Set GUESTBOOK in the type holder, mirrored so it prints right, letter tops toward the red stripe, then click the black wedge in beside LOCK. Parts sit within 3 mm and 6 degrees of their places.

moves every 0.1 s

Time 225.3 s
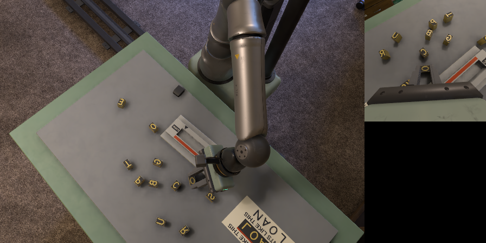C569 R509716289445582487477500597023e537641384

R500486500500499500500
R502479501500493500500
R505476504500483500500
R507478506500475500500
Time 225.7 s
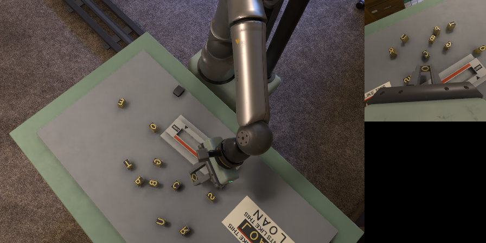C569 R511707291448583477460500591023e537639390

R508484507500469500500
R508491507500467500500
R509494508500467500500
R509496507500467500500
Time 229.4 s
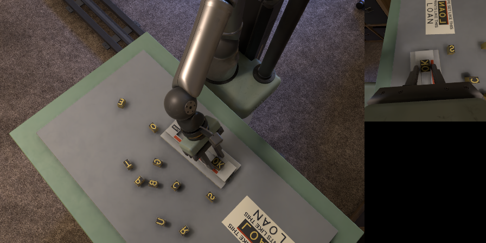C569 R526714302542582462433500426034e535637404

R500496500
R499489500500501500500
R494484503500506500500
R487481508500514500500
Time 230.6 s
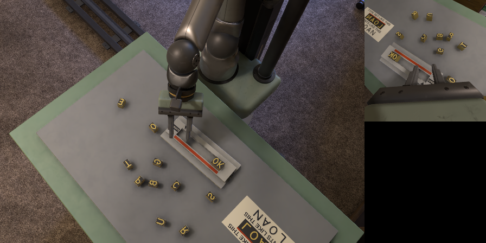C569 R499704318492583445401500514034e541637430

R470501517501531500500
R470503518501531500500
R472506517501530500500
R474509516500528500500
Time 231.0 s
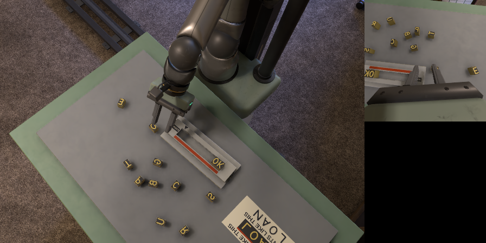C569 R486706326469584455418500557034e547637430

R480512512500522500500
R487515508500514500500
R493513504500507500500
R497507502500503500500
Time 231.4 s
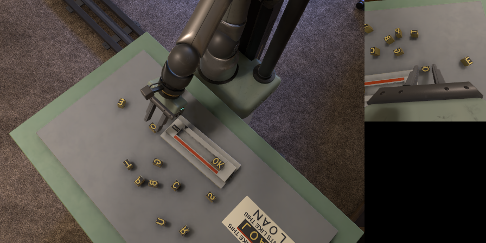C569 R481711329461584462430500571034e548637426

hold
hold
hold
R501505500
R501511500501500499500
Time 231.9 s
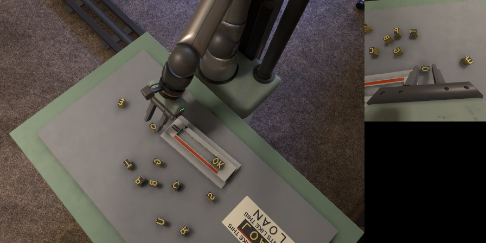C569 R481711329461584462430500571034e548637426

R500511500
R500508500500500500500
R500504500
hold
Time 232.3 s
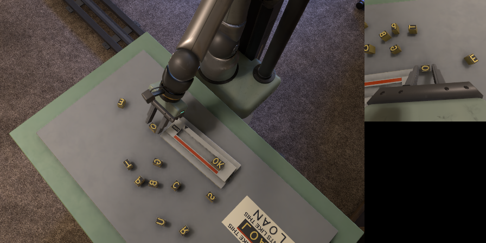C569 R481716329462584462430500571034e548637425

hold
hold
R500500500500500500466
hold
hold
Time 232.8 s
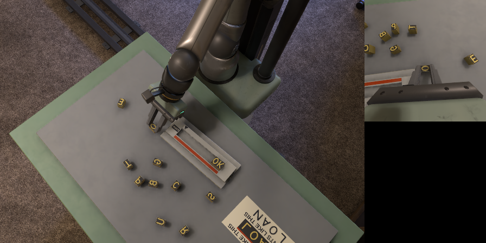C569 R481716329462584462430500571023e547637425

hold
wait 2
R500495500
R501485500500499500500
R506477496500493500500
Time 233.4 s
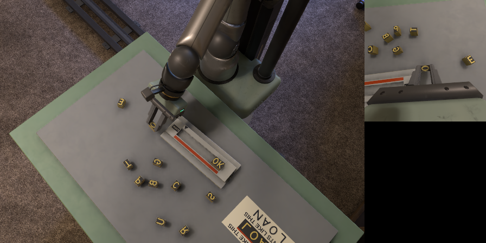C569 R482711329462584462429500570023e548637426

R515473491500483500500
R523476487500474500500
R528484484500468500500
R530492481500466500500
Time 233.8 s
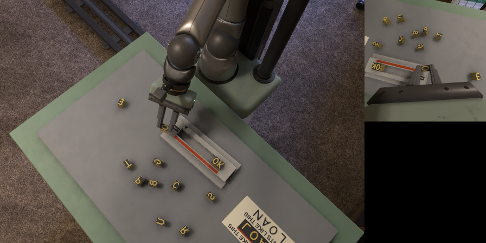C569 R491703324478584451409500541023e546637431

R531496482500465500500
R531498482499464500500
R531500482499464500500
R531501482500464500500
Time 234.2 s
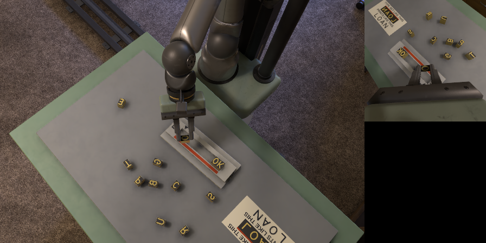C569 R506702315510584447402500481023e539637428

R531502483500464500500
R530503484500465500500
R528505485500468500500
R523508487500474500500
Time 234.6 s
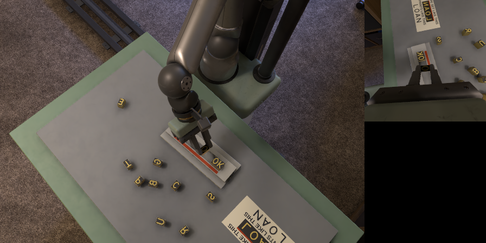C569 R519704308534584459423500436023e536636414

R516510491499482500500
R509509496499490500500
R504505499500496500500
hold
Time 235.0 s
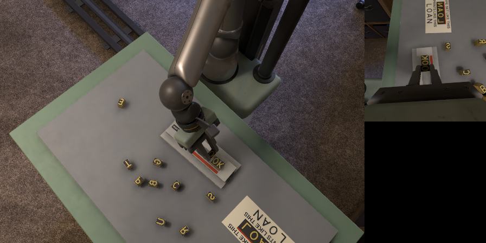C569 R523707306540584464433500426023e535636408

hold
R499499500500500500500
hold
hold
R500506500
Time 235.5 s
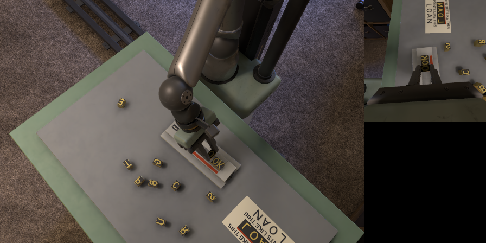C569 R522707306540584464433500426023e535636408

R501511500
R501511500
R500508500
R499508500
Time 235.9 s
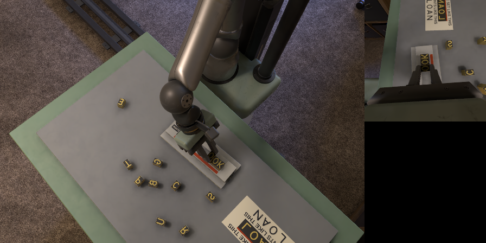C569 R523711306540584464433500426023e535636406

R500507500
R501504499
R502502498
hold
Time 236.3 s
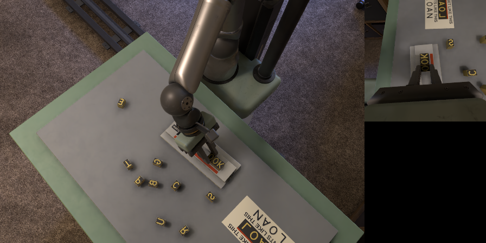C569 R523714305540584464433500426023e535636405

hold
hold
R500500500500500500510
R500500500500500500509
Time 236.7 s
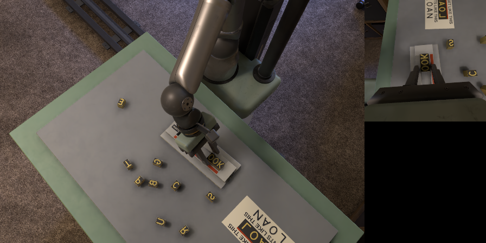C569 R523714305540584464433500426033e535636405

hold
hold
R500496500
R499489499
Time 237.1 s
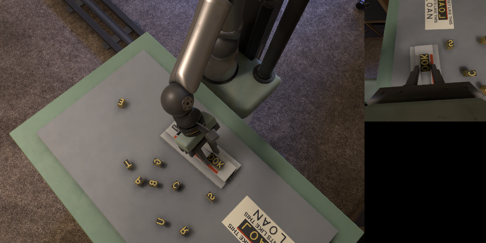C569 R523712305540584464433500426032e535636406

R493483497500505499500
R484481493500513499500
R474483488499520500500
R466488485499525500500
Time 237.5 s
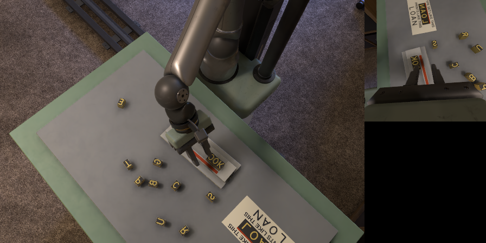C569 R514705301531584455418500443032e535636407

R462493483499528499500
R461498483498530499500
R461501483498530500500
R461502483499529500500
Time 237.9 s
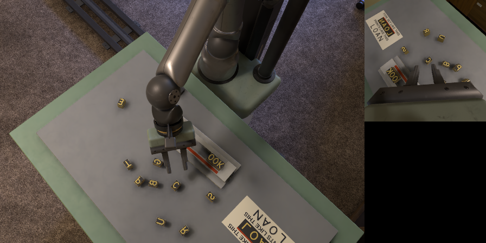C569 R499704295512583445402500480032e534637405

R463505483499528500500
R466509485498526501500
R474513488498520501500
R484516493499513500500
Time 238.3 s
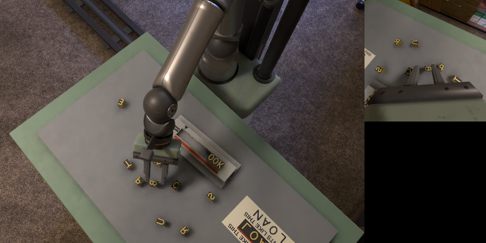C569 R484709288489581443402500520032e533638398

R493513497500506500500
R498506499
hold
hold
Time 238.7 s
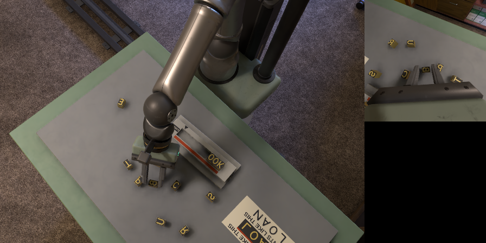C569 R483711287487581443403500523032e533638396

R501506501
R501511501
R500511500500501500500
R500508500
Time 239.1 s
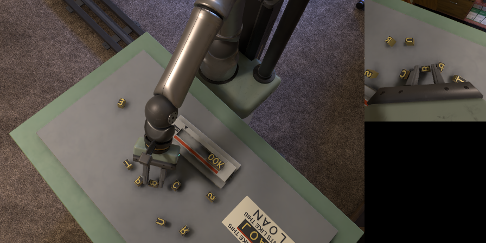C569 R483715287487581443403500523032e533638395

hold
hold
hold
R500500500500500500468
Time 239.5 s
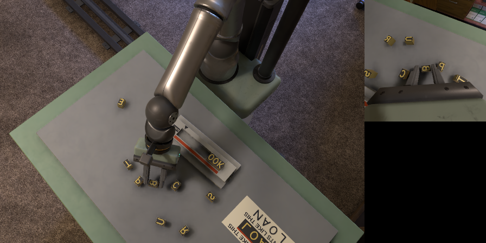C569 R483716288487581443403500523032e533638395

hold
hold
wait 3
R500496500
R500488500500499500500
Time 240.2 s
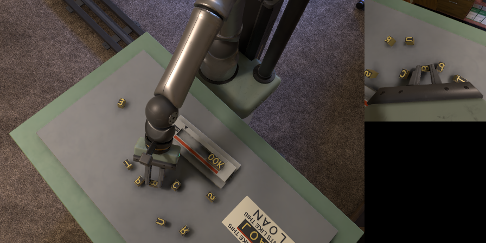C569 R483714287487581443403500523023e533638395

R505479503500495500500
R513473507500489500500
R521474512500483500500
R529482517500476500500
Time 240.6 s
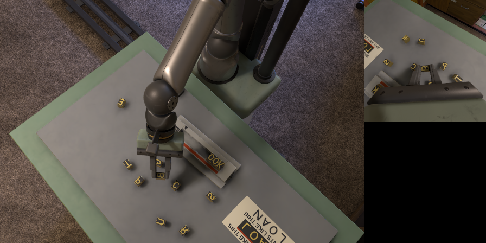C569 R490704292498581442400500503023e533637402

R534490519500472500500
R535496520500470500500
R536499520500470500500
R536501520500470499500
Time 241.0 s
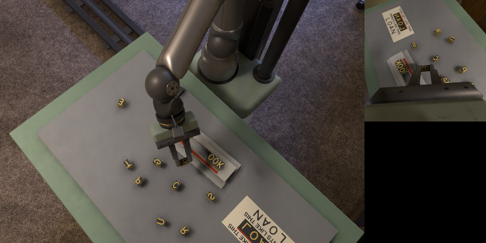C569 R504702299520581445407499464023e535636409

R534503520501472499500
R531505518500474500500
R526508515500479500500
R517512510501486500500
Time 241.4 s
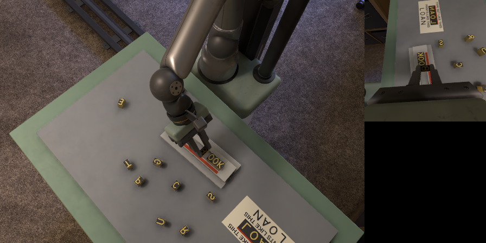C569 R518705308541581459429500430023e535636410

R509510505500492500500
R504505502500496500500
hold
hold
hold
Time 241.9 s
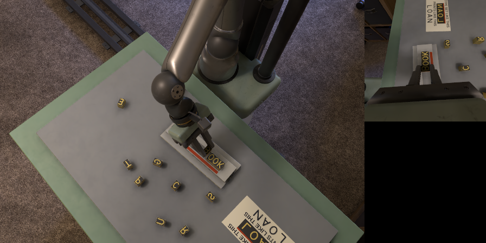C569 R520707309543582461433500426023e535636409

R499505499500501499500
R499511499
R499511500
R500508500
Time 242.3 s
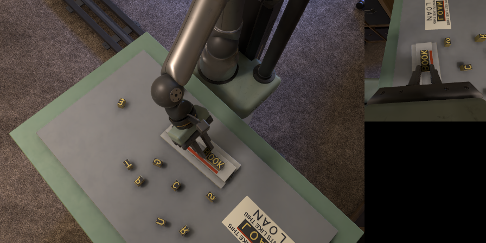C569 R520710308543581461433500426023e535636408

R500508500
R501507499
R501504499
R501502498
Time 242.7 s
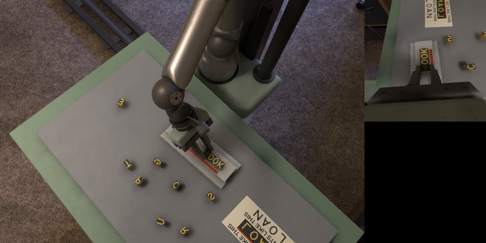C569 R520713308543581461433501426023e534636407

R501501499
hold
hold
R500500500500500500511
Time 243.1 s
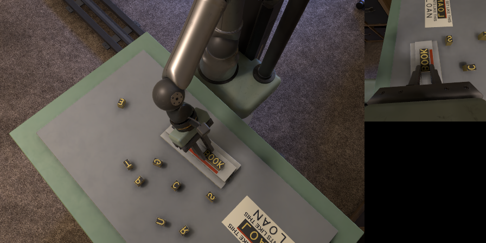C569 R520714308543581461433500426023e534636407

hold
hold
hold
R499496500500501500500
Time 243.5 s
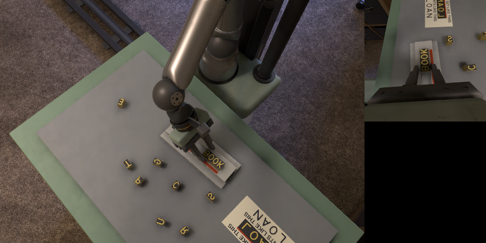C569 R520714308543581461433500426034e534636407

R499488499
R492482499500507500500
R482481498500516500500
R472484497500524500500
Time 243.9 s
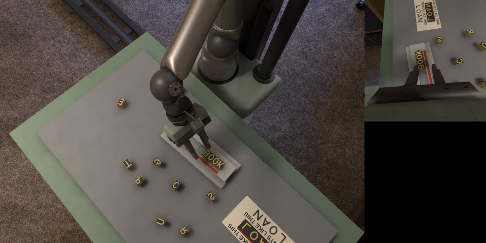C569 R514706307536581454421500439034e535636410

R465489495500530500500
R461494495500533501500
R461497495500533501500
R461500494500533500500
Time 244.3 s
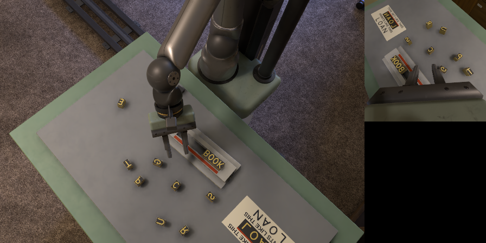C569 R500704305513581443402500478034e536636415

R461501494500534500500
R462500495500534500500
R462500495500533500500
R463501495500532500500
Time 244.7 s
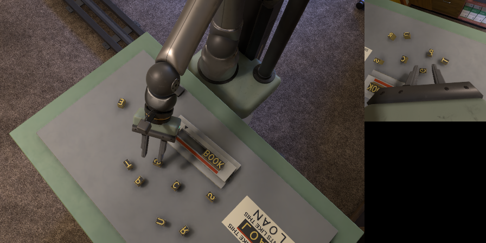C569 R480704303480582446406500534034e536636412

R464502495500531500500
R466505496500530500500
R468509496500528500500
R474512497500523501500
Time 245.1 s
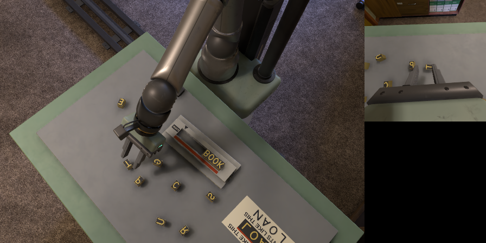C569 R466707301459582459429500571034e533637403

R483516498500515501500
R492513499500508500500e500502487
R497506500
hold
